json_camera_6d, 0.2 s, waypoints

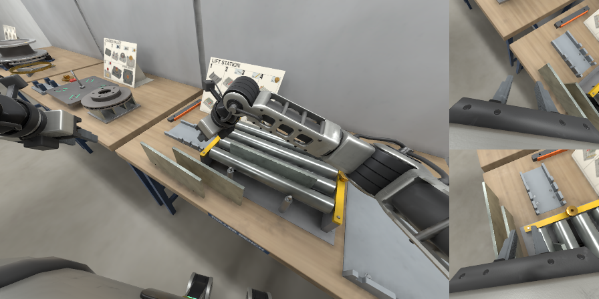R -61 -47 478, -45 29 85, 64 -55 53, 30. L -387 -27 405, -10 20 97, 98 -14 13, 46. Base. Head 11 46. Camera 503, 0 -70 -72
{"right": {"position": [-0.061, -0.047, 0.478], "rotation": [-0.619, -0.783, -0.066, 0.643, -0.553, 0.530], "gripper": 0.030}, "left": {"position": [-0.387, -0.027, 0.405], "rotation": [-0.158, -0.971, 0.182, 0.982, -0.135, 0.130], "gripper": 0.046}, "base": [0.000, 0.000, 0.000], "head": [0.200, 0.801]}

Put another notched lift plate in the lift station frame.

{"right": {"position": [-0.060, -0.047, 0.478], "rotation": [-0.618, -0.783, -0.067, 0.643, -0.553, 0.530], "gripper": 0.030}, "left": {"position": [-0.387, -0.027, 0.405], "rotation": [-0.158, -0.971, 0.182, 0.982, -0.135, 0.131], "gripper": 0.046}, "base": [0.000, 0.000, 0.112], "head": [0.200, 0.801]}
